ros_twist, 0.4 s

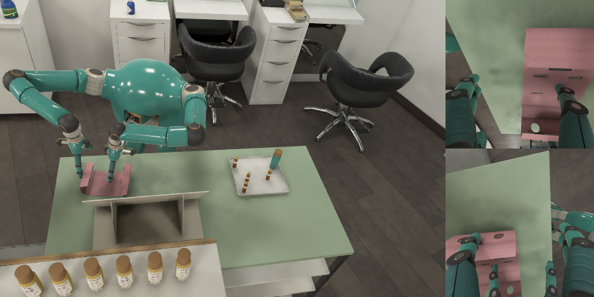R 432 -179 63, -8 6 -99, -99 -13 7, 126, tips 0 -74 146, 12 74 147, -12 74 147. L 417 -62 37, -3 -17 -98, 99 11 -5, 126, tips 0 69 148, 12 -74 147, -12 -74 147. Base. Camera 1370 345 1265, -69 4 -73, -9 99 13

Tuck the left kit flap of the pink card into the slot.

right_twist: {linear: {x: 0.000, y: 0.000, z: 0.000}, angular: {x: 0.00, y: 0.00, z: 0.00}}
right_gripper: {position: 0.126}
right_thumb: {thumb_x: 0.000, thumb_y: 0.000, thumb_z: 0.000}
right_index: {index_x: 0.000, index_y: 0.000, index_z: 0.000}
right_middle: {middle_x: 0.000, middle_y: 0.000, middle_z: 0.000}
left_twist: {linear: {x: -0.012, y: 0.092, z: 0.144}, angular: {x: 0.08, y: 0.01, z: 0.03}}
left_gripper: {position: 0.126}
left_thumb: {thumb_x: 0.000, thumb_y: 0.016, thumb_z: -0.005}
left_index: {index_x: 0.000, index_y: 0.000, index_z: 0.000}
left_middle: {middle_x: 0.000, middle_y: 0.000, middle_z: 0.000}
cmd_vel: {linear: {x: 0.000, y: 0.000}, angular: {z: 0.000}}
